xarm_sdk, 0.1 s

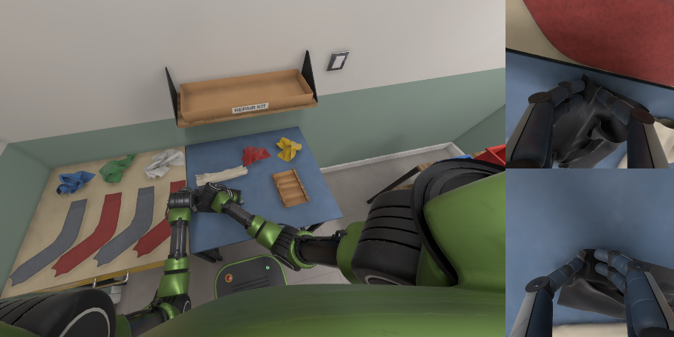R 420 7 797, 0 1 -100, -12 99 1, 17, tips 0 -19 145, 12 15 147, -12 15 147. L 475 196 797, -1 0 -100, 99 13 -1, 18, tips 0 19 145, 12 -16 147, -12 -17 146. Base. Camera 98 -16 1669, 51 -12 -85, -23 -97 0
right.set_servo_cartesian([420.0, 7.3, 797.0, 179.3, 0.2, -173.3])
right.set_gripper_position(111)
right.move_thumb(0.0, -18.7, 145.4)
right.move_index(11.5, 15.1, 146.5)
right.move_middle(-11.5, 14.8, 146.7)
left.set_servo_cartesian([475.2, 196.0, 797.1, -179.2, 0.0, 97.2])
left.set_gripper_position(121)
left.move_thumb(0.0, 18.6, 145.1)
left.move_index(11.5, -15.6, 146.6)
left.move_middle(-11.5, -17.2, 146.3)
base.move(0.0, 0.0, 0.0)

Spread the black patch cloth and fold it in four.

right.set_servo_cartesian([419.3, 11.1, 794.5, 179.1, 0.1, -173.2])
right.set_gripper_position(52)
right.move_thumb(0.0, -13.7, 145.4)
right.move_index(11.5, 10.1, 146.5)
right.move_middle(-11.5, 9.8, 146.7)
left.set_servo_cartesian([474.1, 196.4, 794.5, -178.8, 0.0, 97.3])
left.set_gripper_position(75)
left.move_thumb(0.0, 15.1, 145.5)
left.move_index(11.5, -10.6, 146.6)
left.move_middle(-11.5, -13.3, 146.3)
base.move(-0.1, 0.1, 0.0)
